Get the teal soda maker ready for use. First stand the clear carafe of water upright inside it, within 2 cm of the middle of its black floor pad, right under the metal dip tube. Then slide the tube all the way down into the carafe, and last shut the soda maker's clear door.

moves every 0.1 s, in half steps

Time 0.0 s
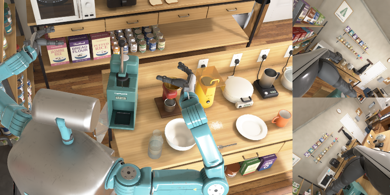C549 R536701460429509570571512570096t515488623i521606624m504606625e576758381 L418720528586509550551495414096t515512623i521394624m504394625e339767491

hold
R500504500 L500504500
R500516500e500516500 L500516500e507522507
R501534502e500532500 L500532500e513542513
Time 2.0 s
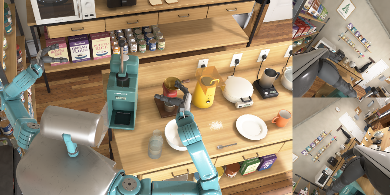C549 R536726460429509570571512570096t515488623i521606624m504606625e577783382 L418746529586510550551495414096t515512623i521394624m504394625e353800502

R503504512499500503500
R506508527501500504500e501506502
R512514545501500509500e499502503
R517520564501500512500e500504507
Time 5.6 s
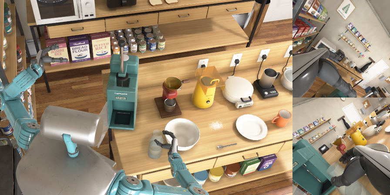C549 R540861497424517563564500577058t515512625i521584626m504586625e571816389 L418746529586510550551495414096t515512623i521394624m504394625e353800502

R473506524t500499500i500499500
R481504515t500506500i500493500m500494500
R490502510t500508500i500489500m500489500
R493500505t500504500i500490500m500488500
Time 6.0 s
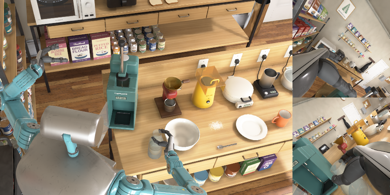C549 R537862500424517563564500577045t515518625i521577626m504578626e569818392 L418746529586510550551495414096t515512623i521394624m504394625e353800502

Rt500498500i500500499m500495500
Rt501509498i500494499m500499499
Rt502526494i500486497m500496498
R500500500t503537488i499477494m500490496
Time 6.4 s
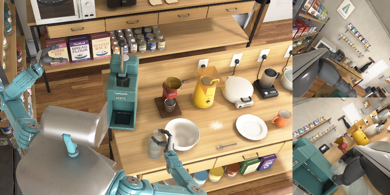C549 R536862500424518563564500577042t515520624i521575625m504578625e569818392 L418746529586510550551495414096t515512623i521394624m504394625e353800502

Rt503536488i499475493m500488497
Rt503536488i499474493m500486497
R502494499
R502486499
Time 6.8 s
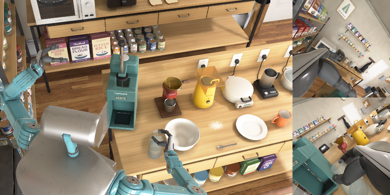C549 R536862500424518563564500577041t515520624i521575625m504577625e569818392 L418746529586510550551495414096t515512623i521394624m504394625e353800502

R498474501500502500500
R492464506503504501500t505534489i500477494m500488497
R480464509503508501500t506532490i500478494m500489497
R467464515501510502500t506530491i499479495e493514500
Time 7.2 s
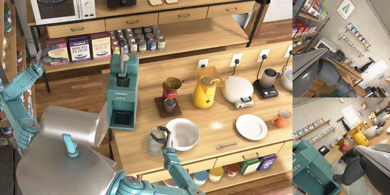C549 R534855502427517566567500574041t514520624i521574625m504577625e569819389 L418746529586510550551495414096t515512623i521394624m504394625e353800502

R448472523501514502500t505529492i499480495m500490497e495504528
R437484531500520500500t505528492i499481495e493500553
R427496535499524498500e483508567
R423500536499526498500m501491498e472512582
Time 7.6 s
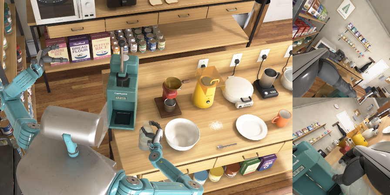C549 R520852509437517576577500564041t514520624i520575625m503577625e567820398 L419746530586510550551495414096t515512623i521394624m504394625e353800502

R421500537500526500500e462510594
R419500538500528500500t505530491i500480495e451508602
R421498540499528498500e439508605
R419498538499526498500e426506601
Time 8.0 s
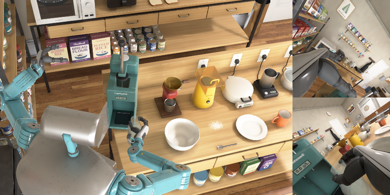C549 R504853517454518587588500547041t514520624i520575625m504576625e557823419 L419746529586510550551495414096t515512623i521394624m504394625e353800502

R419498538500526500500e416504596
R421496537500526500500e405508584
R431496533500524500500e410510567
R442496528500520500500e418502554
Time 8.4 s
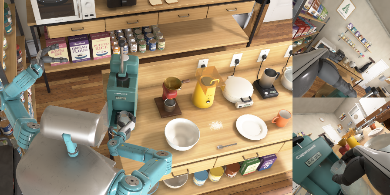C549 R489853525470517594595500531041t515520624i520575625m504576625e538824437 L418746530586510550551495414096t515512623i521394624m504394625e353800502

R458498519500514500500e437498539
R472496512500510500500e457500522
R486498505e480502509
hold
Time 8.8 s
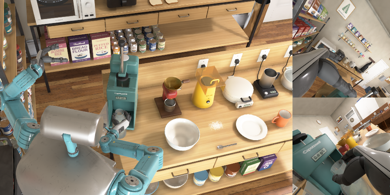C549 R484853528476517595597500525041t515520624i520575625m504576625e528824442 L418746529586510550551495414096t515512623i521394624m504394625e353800502

hold
hold
hold
R501498509
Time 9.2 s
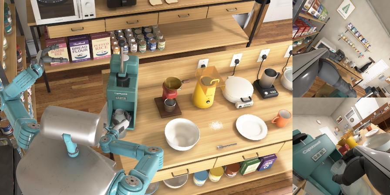C549 R484853528476518595597500525041t514520624i520575625m504576625e528824442 L418746529586510550551495414096t515512623i521394624m504394625e353800502

R502498518
R503498532
R503500544e480504506
R503500551e475512503
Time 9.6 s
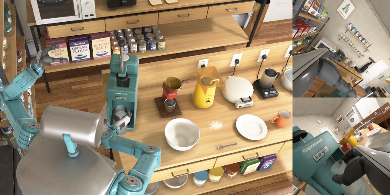C549 R485853536476517595597500525041t514520624i520575625m504576625e525824443 L418746529586510550551495414096t515512623i521394624m504394625e353800502

R505502553e470514501
R503502551e466510504
R504504548
R504504548
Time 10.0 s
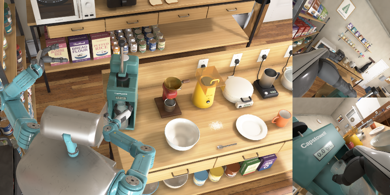C549 R486854547476517595597500525041t514520624i520575625m504576625e518826445 L418746529586510550551495414096t515512623i521394624m504394625e353800502

R503500547
R502498545
R501500540
R501500533
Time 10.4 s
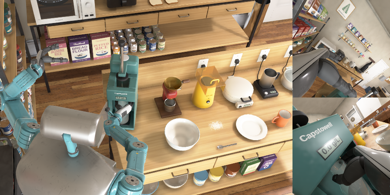C549 R486854556476517595597500525041t514520624i520575625m504576625e509824448 L418746530586510550551495414096t515512623i521394624m504394625e353800502

R501502523
R501504512
R501506504
R500504500
